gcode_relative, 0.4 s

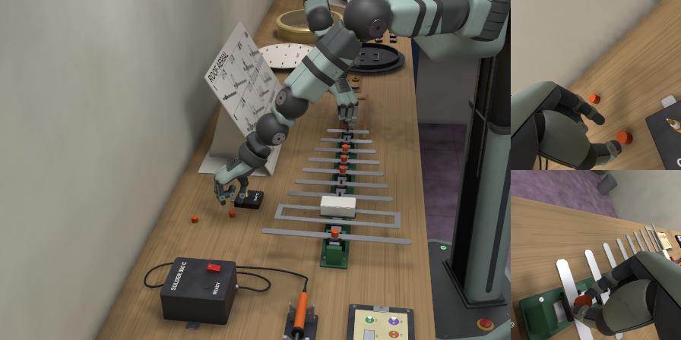R 322 54 880, 0 -1 -100, -26 97 -1, 4, tips 14 27 104, 13 50 105, 6 38 52, -9 36 47. L 639 318 845, 0 0 -100, -100 -1 0, 13, tips 13 -21 104, 13 -58 105, 5 -36 62, -8 -34 55. Base. Camera 648 1535 1638, -5 -86 -51, -100 8 -5

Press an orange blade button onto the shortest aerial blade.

T1 G91 G1 X0.6 Y0.4 Z-8.9 A0.0 B0.0 C0.0 S0.0
